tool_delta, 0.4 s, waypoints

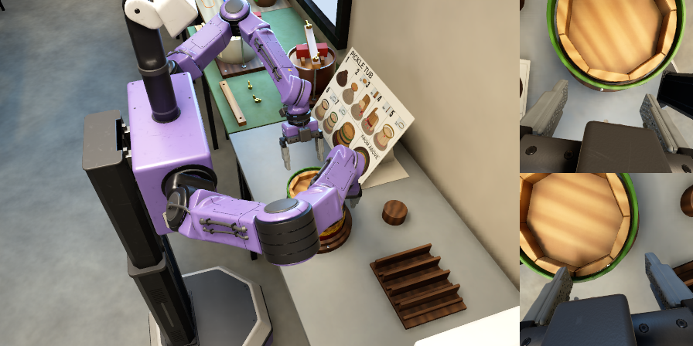R 153 905 726, -1 97 26, 100 0 4, 93. L 86 904 889, 11 94 -34, -96 0 -29, 92. Base. Camera 1084, -4 73 68, 100 5 0

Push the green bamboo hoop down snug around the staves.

R490485499509512472501 L512499507499500501500 B500500499
